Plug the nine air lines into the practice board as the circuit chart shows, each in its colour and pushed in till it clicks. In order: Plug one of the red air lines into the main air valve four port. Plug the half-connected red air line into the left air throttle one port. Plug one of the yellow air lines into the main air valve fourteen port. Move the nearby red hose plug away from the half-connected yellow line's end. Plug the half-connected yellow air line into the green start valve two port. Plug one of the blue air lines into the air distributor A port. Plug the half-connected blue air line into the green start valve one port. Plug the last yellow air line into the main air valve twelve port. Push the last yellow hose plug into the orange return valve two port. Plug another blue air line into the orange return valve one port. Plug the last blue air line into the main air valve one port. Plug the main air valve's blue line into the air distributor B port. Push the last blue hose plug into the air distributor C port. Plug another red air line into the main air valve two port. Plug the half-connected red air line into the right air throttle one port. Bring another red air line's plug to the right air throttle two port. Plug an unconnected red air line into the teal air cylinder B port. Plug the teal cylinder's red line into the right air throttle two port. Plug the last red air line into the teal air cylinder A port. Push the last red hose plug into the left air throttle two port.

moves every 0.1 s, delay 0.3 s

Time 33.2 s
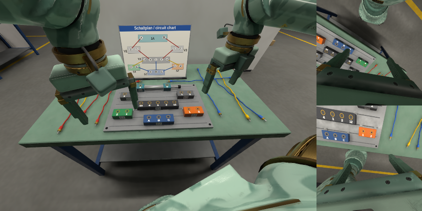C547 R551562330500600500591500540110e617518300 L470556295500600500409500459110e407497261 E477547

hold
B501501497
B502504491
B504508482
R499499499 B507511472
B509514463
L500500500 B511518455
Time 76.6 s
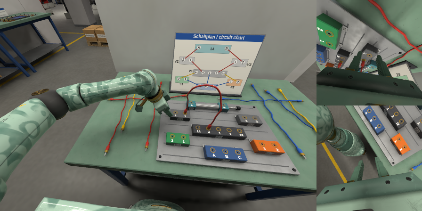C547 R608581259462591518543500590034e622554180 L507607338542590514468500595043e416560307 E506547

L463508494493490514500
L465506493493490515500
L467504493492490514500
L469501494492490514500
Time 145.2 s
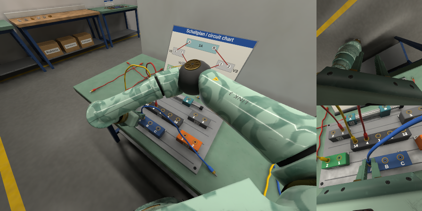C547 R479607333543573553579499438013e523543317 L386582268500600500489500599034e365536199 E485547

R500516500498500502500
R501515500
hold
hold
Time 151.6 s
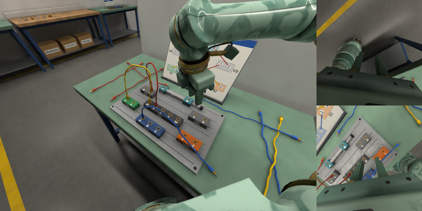C547 R535568320525597506524500403034e597513310 L386582268500600500489500599034e365536199 E485547

R544515503500516508500
R543517505500516508500
R542518506501516508500
R540517507501515508500
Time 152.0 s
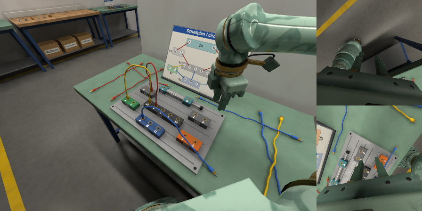C547 R556573319516599500498500400034e619524295 L386582268500600500489500599034e365536199 E485547

R534514506501512507500
R526510505502509505500
R514505503501505502500
hold
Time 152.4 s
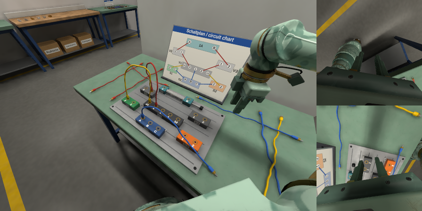C547 R574580322503600498475499403034e630535278 L386582268500600500489500599034e365536199 E485547

hold
hold
R500500499 B500500499
B499500494
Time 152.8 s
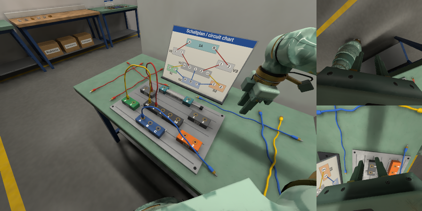C547 R579582324499600499469499405034e632537274 L386582268500600500489500599034e365536199 E485547

B497499485
B495498475
B492497465
B490497456
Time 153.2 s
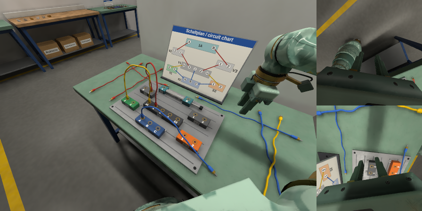C547 R579582323500600499469499405034e633537273 L386582268500600500489500599034e366536200 E485547

B489497448
B488496441
B486496435
B485496430
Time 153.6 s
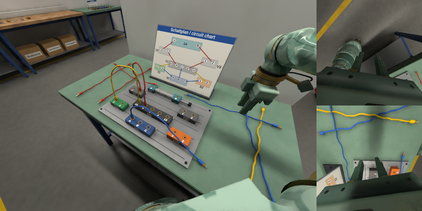C547 R579582323500600499469499405034e633537271 L386582268500600500489500599034e365536202 E485547

B485495426
B484495424
B483495423
B483495422
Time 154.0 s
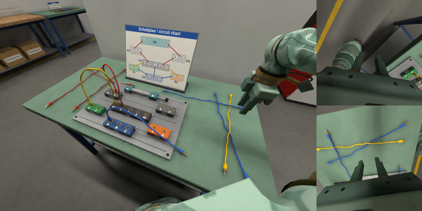C547 R579582323500600499469499405034e634537270 L386582268500600500489500599034e365536203 E485547

B484496423
B484496426
B485496431
B487496436
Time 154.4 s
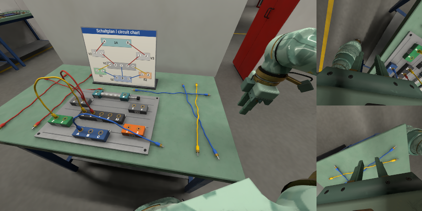C547 R579582323499600499469499405034e634537270 L386582268500600500489500599034e365536203 E485547

B488496442
B489496449
B491497457
B493498467
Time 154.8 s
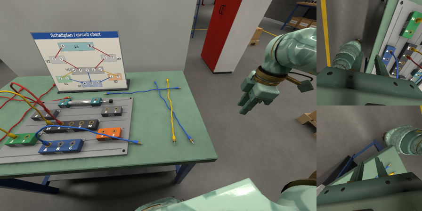C547 R579582323499600499469499405034e633537271 L386582268500600500489500599034e365536202 E485547

B495499476
B497499486
hold
hold
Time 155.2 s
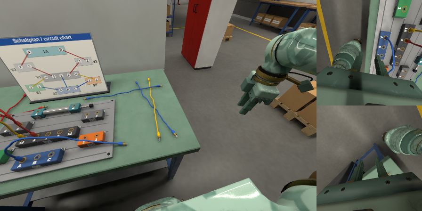C547 R579582323499600499469499405034e632537273 L386582268500600500489500599034e365536200 E485547

hold
hold
hold
hold
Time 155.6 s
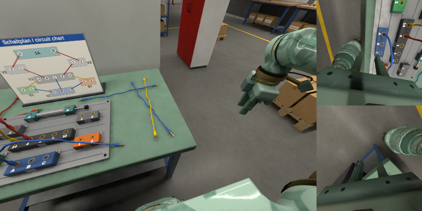C547 R579582323500600499469499405034e632537274 L386582268500600500489500599034e365536199 E485547

E513500
E539500
E570500
E589500
E589500
